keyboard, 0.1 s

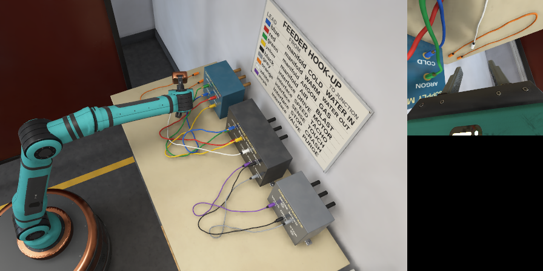R -80 1222 1010, -9 64 76, -99 0 -12, 59. Camera 1352, 2 85 53, 100 -3 0

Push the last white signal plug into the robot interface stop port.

> a1 f5 w15 e2 x32
